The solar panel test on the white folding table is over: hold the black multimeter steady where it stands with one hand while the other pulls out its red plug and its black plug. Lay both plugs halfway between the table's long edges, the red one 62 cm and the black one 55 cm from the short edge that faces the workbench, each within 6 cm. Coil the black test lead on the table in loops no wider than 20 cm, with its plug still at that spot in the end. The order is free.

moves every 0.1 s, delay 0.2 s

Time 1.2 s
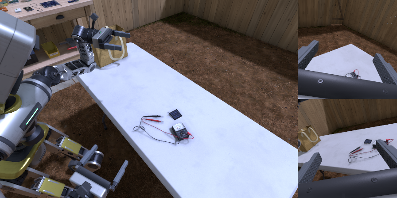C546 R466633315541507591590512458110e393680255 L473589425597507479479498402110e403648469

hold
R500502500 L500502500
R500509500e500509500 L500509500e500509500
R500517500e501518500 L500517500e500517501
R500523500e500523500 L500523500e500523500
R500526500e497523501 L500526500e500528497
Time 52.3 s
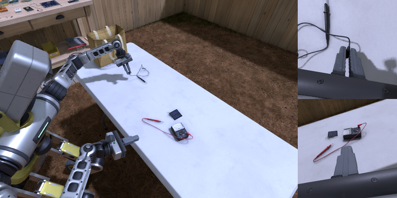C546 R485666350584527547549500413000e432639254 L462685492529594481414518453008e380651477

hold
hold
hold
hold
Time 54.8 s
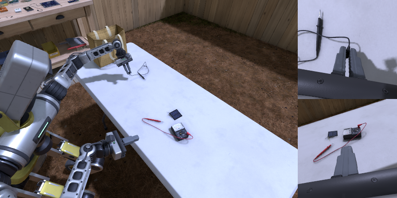C546 R485666350584527547549500413000e432639254 L465684493529595484411520458008e383648477

L538496510518518500500
L539496510519518500500
L538497511520518500500
L535497513519519501500e531481488
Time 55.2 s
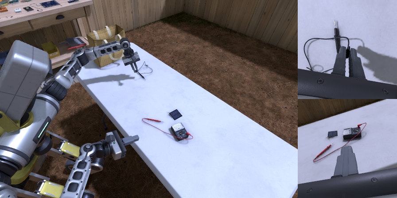C546 R485666350584527547549500413000e432639254 L479683497526597499405526484008e398639475

L525501518518520503500
L513505522517520504500
L503511525516520506500
L499511527516520507500
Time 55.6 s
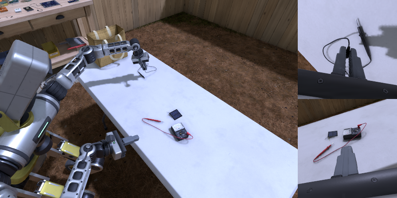C546 R485666350584527547549500413000e432639254 L492684505525595520405520524008e409633471

L497511527516520507500
L497512527515520508500
L497513528515519508500
L497512527516519508500
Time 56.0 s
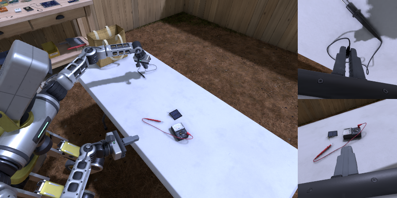C546 R485666350584527547549500413000e432639254 L491688515523591533414504551008e411635470

L492510527514518508500
L485509526511516507500
L476506522506509506500
L470503517501503505500
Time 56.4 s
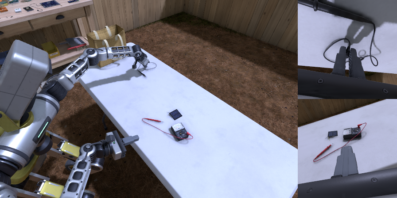C546 R485666350584527547549500413000e432639254 L488693527523586545432481571008e410637471

L467500513498499505500
L466500511497498505500
L465500507497497505500
L466500500496496505500
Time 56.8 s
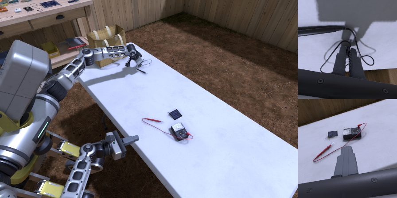C546 R485666350584527547549500413000e432639254 L475694534519587546437475574008e400640475

L471500487496495504500
L478500477496495504500
L485500477497495504500
L491500482497496503500
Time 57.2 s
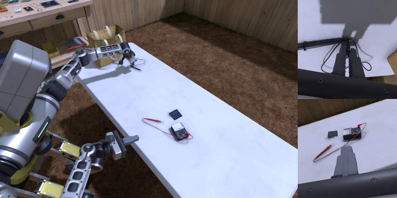C546 R485666350584527547549500413000e432639254 L462693531511590542434475571008e390644477

L495501490
hold
hold
hold
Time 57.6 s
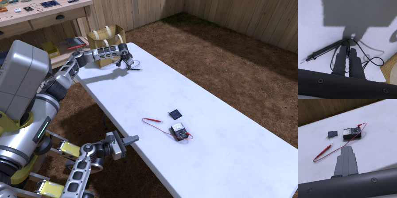C546 R485666350584527547549500413000e432639254 L458693525506592539432475569008e387645477

L499500492498500499500
L498500482496501497500
L497500471494501495500
L496501464492501495500
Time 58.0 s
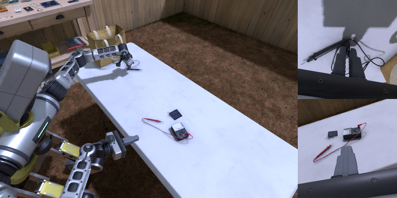C546 R485666350584527547549500413000e432639254 L458693521508593537432478570008e385646477

L496501461491501494500
L499500461490500494500e486511499
L506500462488497494500e495508499
L514500465487493494500e505501500
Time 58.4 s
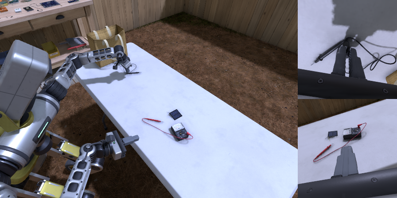C546 R485666350584527547549500413000e432639254 L456693505517595525431493572008e377651477

L520500470486490494500e512494501
L525500473486489494500e516491501
L527500475487488495500e516492500
L529500477488489495500
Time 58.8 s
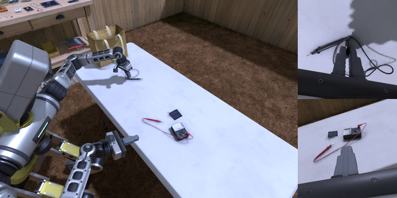C546 R485666350584527547549500413000e432639254 L463693492523597511424511564008e381650477

L533500484491492495500
L536500492496496496500
L537500500500499496500
L536500506504502497500
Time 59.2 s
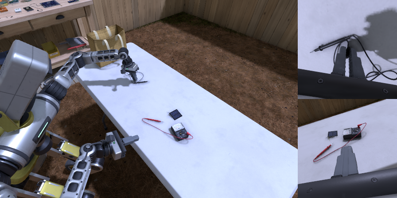C546 R485666350584527547549500413000e432639254 L477693484529596499417525550008e391643477

L528501505507507498500
L516501501510510499500
L499501497512512499500
L484501493513513500500
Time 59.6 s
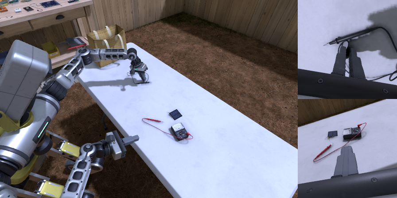C546 R485666350584527547549500413000e432639254 L490693485532595504421524556008e401638474

L476500491513514501500
L476500490512514501500
L480501492510511501500
L486501494507508501500
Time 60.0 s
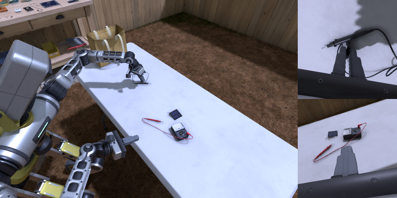C546 R485666350584527547549500413000e432639254 L482693481534593517436510576008e391643477

L493501497503504501500
hold
L499500500
hold
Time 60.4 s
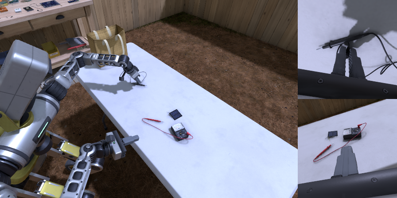C546 R485666350584527547549500413000e432639254 L478694480535592520442504581008e388645477

hold
hold
L498500503502498503500
L496500506503497507500
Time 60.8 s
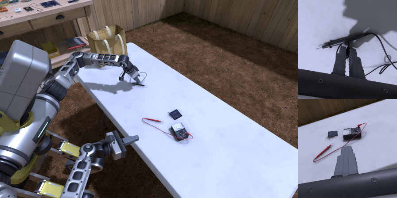C546 R485666350584527547549500413000e432639254 L478694480534592520441504581008e388646477

L495499507504496512500
L493498508504495514500
L492497508503496516500
L491497507502499517500
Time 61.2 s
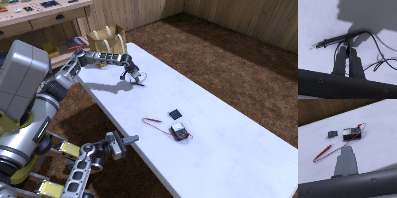C546 R485666350584527547549500413000e432639254 L476693483519595526437491577008e394642476

L491497505500501517500
L489498504499503516500
L486498504497504516500
L483499504496505515500
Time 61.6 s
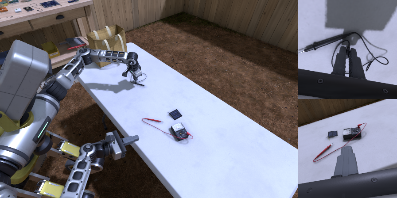C546 R485666350584527547549500413000e432639254 L471692485492596526444474579008e402637474

L479501505495507514500
L476503505494508513500
L478503504494506511500
L483502503496504507500
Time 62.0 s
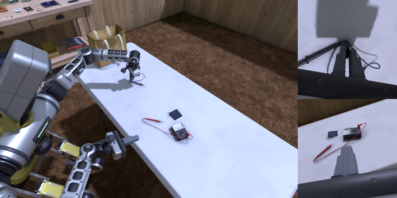C546 R485666350584527547549500413000e432639254 L462692487475595520458471586008e403637474

L491501502498502504500
hold
L499501500
hold
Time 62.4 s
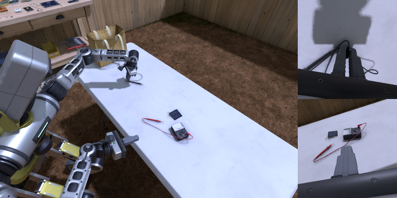C546 R485666350584527547549500413000e432639254 L458692488471594518462471588008e402638474

L500501500500500500500
L500501500
L500501500500500500516
hold
hold
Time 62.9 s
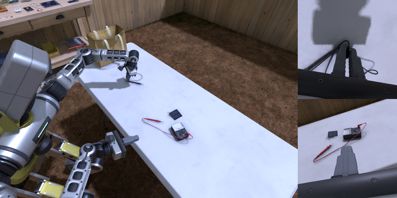C546 R485666350584527547549500413000e432639254 L458692488471594518462471588022e402638474

hold
L501497500
L502490499
L503483498
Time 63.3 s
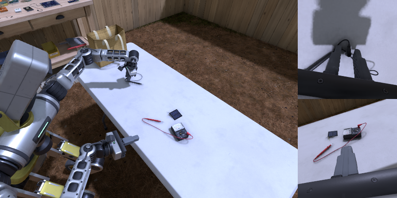C546 R485666350584527547549500413000e432639254 L458692488471594518462471588024e402638474

L504477498500498498500
L504477497501494497500
L505484496502488494500
L505493496502481490500
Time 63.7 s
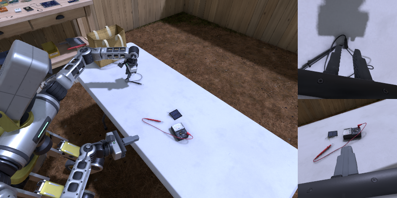C546 R485666350584527547549500413000e432639254 L460683487473595518458472586024e403636474

L505497496502474486500
L507498495503469483500
L508498495503466481500
L508497495503464481500
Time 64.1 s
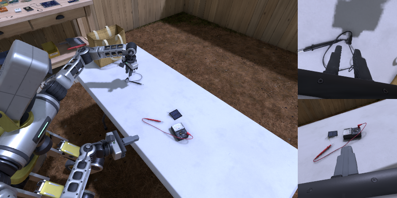C546 R485666350584527547549500413000e432639254 L462681485486598514425480563024e399638475

L508497495502462481500
L508498495500462482500
L508502495495461485500
L508505493490461488500
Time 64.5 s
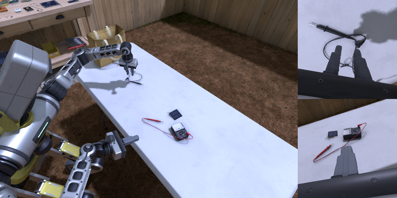C546 R485666350584527547549500413000e432639254 L466680482508599514400508505024e392642477

L508506492487461489500
L509506493486461489500
L509506494486462489500
Re501500500 L508505494487464490500e491510501
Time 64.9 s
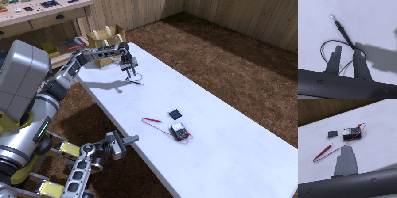C546 R485666350584527547549500413000e432639254 L470682480518598505413518453024e389643477

L507504495489469492500e493509499
L506503496491475493500e494507500
L504502498494483495500
L502502499497490497500
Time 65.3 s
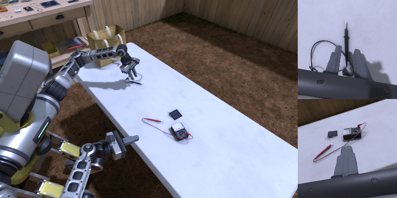C546 R485666350584527547549500413000e432638254 L473684478530595499447516417024e386647477

L501501500499495499500
hold
L500500500
hold
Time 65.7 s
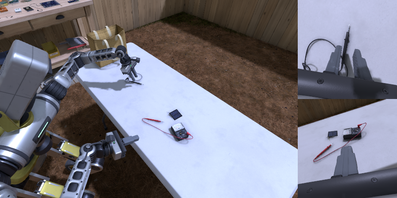C546 R485666350584527547549500413000e432638254 L473685477532595500456515412024e385647477

L501502500499500500500
L503509502495499502500
L504518503492498504497
L505523504491497504500
L504523504493497503500
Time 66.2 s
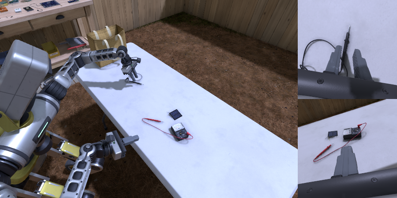C546 R485666350584527547549500413000e432638254 L475690478529596493457506410021e387646477

L502519502496498502500
L500513500
L500506500
hold
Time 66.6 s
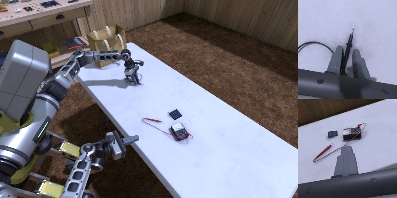C546 R485666350584527547549500413000e432638254 L476697479527596488460500409021e389644477

hold
L500502501500500500479
hold
L499503500
hold
